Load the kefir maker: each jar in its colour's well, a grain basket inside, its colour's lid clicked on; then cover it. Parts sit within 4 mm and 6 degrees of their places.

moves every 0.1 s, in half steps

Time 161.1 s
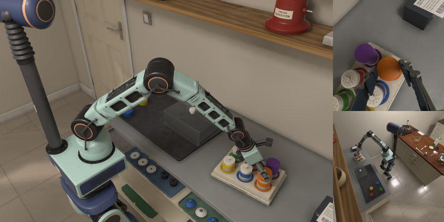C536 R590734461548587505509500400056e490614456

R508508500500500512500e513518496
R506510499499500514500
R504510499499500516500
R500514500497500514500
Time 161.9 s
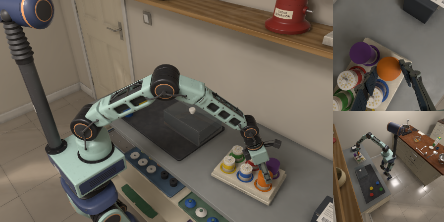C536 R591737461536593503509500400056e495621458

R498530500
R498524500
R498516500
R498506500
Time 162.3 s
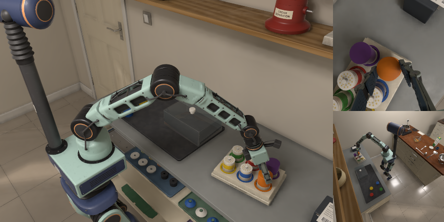C536 R591737461535593503509500400056e495621457

R498496500
R498494500
hold
hold
hold
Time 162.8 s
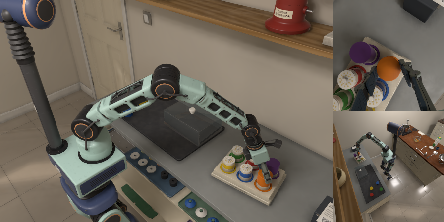C536 R591737461534594503509500400056e495621458

R500502500
R500506500500500500512
hold
R500504500
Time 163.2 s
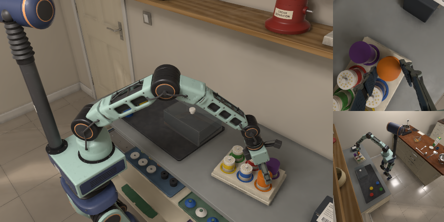C536 R591737461534594503509500400064e495621458

hold
hold
hold
R500480500
R498454502
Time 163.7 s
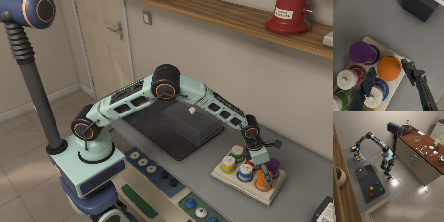C536 R591736461534594503509500400069e495620458

R492430511500498500500
R481422525500494500500
R461438551500490500500
R442462576500484498500
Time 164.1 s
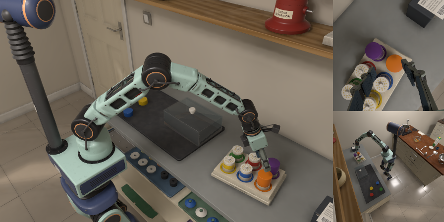C536 R587721467535594505514500401069e487610460

R433486593500482498500
R427498600500480498500
R427504600500480498500
R427504600502480500503
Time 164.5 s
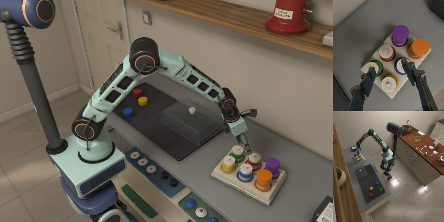C536 R571719488536593510528500404069e478600467

R425504599502478500500
R425504601502478498500
R425504601500480498500
R425506601500480500500
